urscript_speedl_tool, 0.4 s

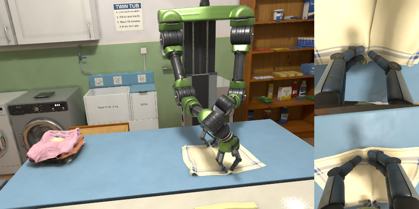R 277 590 856, -2 100 -2, -100 -2 -10, 14, tips 0 -20 146, 12 10 147, -12 11 147. L 251 591 1082, -1 100 0, -100 -1 -10, 8, tips 0 12 146, 12 -13 146, -12 -13 146. Base. Camera 1458, -2 31 95, 100 6 0

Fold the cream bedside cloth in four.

speedl(in_tool([0.000, -0.001, -0.003, 0.00, 0.00, 0.00]), a=5) # right
rq_move(255) # right
set_thumb([0.000, 0.009, 0.000]) # right
set_index([0.000, -0.014, 0.000]) # right
set_middle([0.000, -0.014, 0.000]) # right
speedl(in_tool([0.000, 0.000, -0.001, 0.00, 0.00, 0.00]), a=5) # left
rq_move(255) # left
set_thumb([0.000, -0.014, 0.000]) # left
set_index([0.000, 0.013, 0.000]) # left
set_middle([0.000, 0.010, 0.000]) # left
set_base([0.000, 0.000, 0.000])
